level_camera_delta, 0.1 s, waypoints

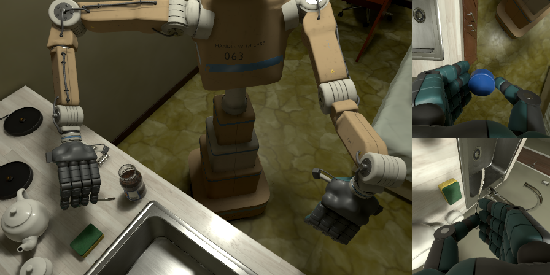R -404 832 392, 17 49 -85, 60 -74 -30, 0, tips 0 -17 178, 43 5 182, 14 5 182, -14 5 182, -43 5 182. L 353 833 331, -14 99 -2, 54 9 84, 56, tips 0 44 180, 43 -37 183, 14 -37 183, -14 -37 183, -43 -37 183. Camera 1027, -1 80 60, 100 1 0

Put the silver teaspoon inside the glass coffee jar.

R517469507472479509500t500517492i500493497m500493497r500493497l500493497 L500500500500501500486t500475494i500512497m500512497r500512497l500510498
